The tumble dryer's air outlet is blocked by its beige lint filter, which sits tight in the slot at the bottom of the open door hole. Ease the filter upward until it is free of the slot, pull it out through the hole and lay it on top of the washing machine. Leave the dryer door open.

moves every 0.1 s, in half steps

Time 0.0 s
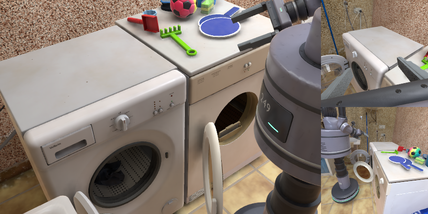C539 R556610470410542510497470595110e619502468

R500500500500500500460
R505510504501500496460
R513528513504498488460
R521548522509498479500
R526564531513500474460
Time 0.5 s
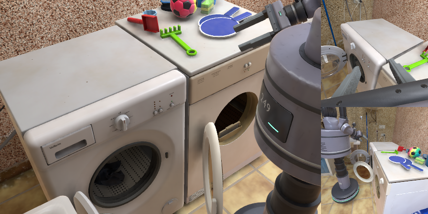C539 R560618474414550512493466594070e619504469

R533576536515500471470
R539586541517500470500
R543590545518500471500
R545590546518500474500
R544590548518502474500
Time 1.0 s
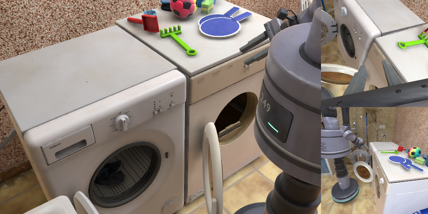C539 R570642486428566521482453587040e620516475

R544590548518502474500
R542590546520500475500
R544590548519500477500
R547588547518500474500
R547588547517500472500
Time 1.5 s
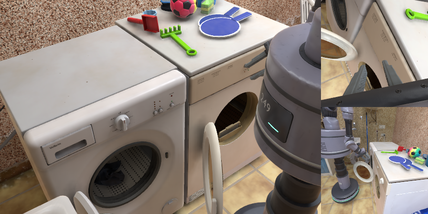C539 R582667499442575532470444577040e622534481

R544588548515500471500
R543586549515500468500
R538580548512500469500
R532570546509500469500
R526556541507500472500
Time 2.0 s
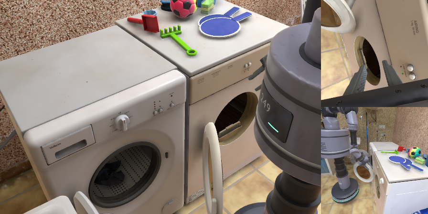C539 R591688512462583540454445570040e618551483

R519544533505500478500
R512528520502502484500
hold
hold
R502500501
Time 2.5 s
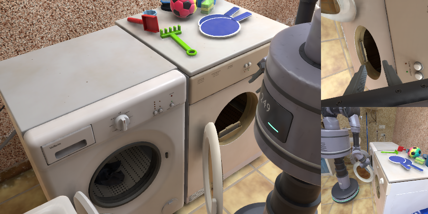C539 R593693516470586542450448569040e613555484

hold
hold
R500506500e500506500
R500516500e500516500
R500526500e500526500
R499534502e500534500
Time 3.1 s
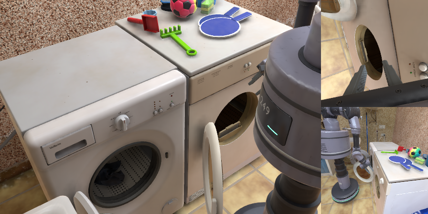C539 R593697516470586542450448570040e613559484

R500544500e500544500
R500552500e500552500
R500550500e500548500
R500546500e500544500
R500546500e500544500
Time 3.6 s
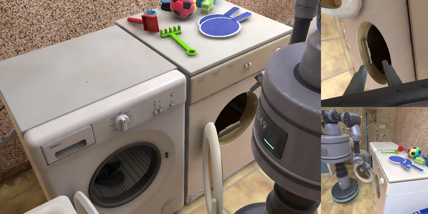C539 R593709516470586542450448570040e613572484

R500544500e500544500
R500542500e500542500
R500538500e500538500
R500536500e500536500
R500536500e500536500
